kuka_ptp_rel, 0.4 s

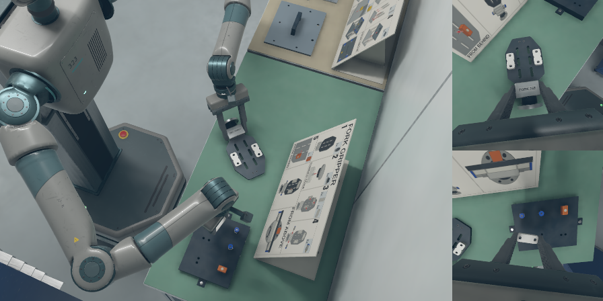R joints 69 41 -74 102 -103 96 73, 599 -230 77, -3 1 -100, -27 -96 0, 53. L joints 64 41 -85 125 -128 73 41, 532 96 34, 29 -28 -92, -70 -72 0, 60. Torso joints 763. Base. Camera 770 -591 1415, -16 40 -90, 94 35 -1

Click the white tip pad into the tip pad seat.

R: PTP_REL {A1 0.56, A2 -12.55, A3 0.20, A4 -8.06, A5 -1.32, A6 1.49, A7 17.09}
R: GRIP(43.0)
L: PTP_REL {A1 -0.01, A2 0.03, A3 0.00, A4 0.05, A5 -0.02, A6 0.01, A7 0.02}
L: GRIP(49.7)
